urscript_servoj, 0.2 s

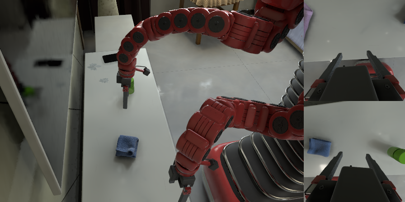R joints -33 37 37 -9 -19 -19 -19, 635 -284 113, 9 4 -100, -17 -98 -6, 76. L joints 9 8 -31 31 -74 -40 -40, 521 188 118, 14 1 -99, 3 -100 0, 80. Torso joints 370. Camera 677 596 914, -13 -72 -68, -99 17 1
servoj([-0.5796, 0.6512, 0.6372, -0.1641, -0.3248, -0.3371, -0.3347]) # right
rq_move(14) # right
servoj([0.1501, 0.1340, -0.5374, 0.5407, -1.2839, -0.6897, -0.7056]) # left
rq_move(0) # left
set_torso([0.370])

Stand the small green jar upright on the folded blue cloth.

servoj([-0.3828, 0.6496, 0.6143, -0.1675, -0.3119, -0.3297, -0.5231]) # right
servoj([0.1493, 0.1339, -0.5375, 0.5406, -1.2842, -0.6894, -0.7048]) # left
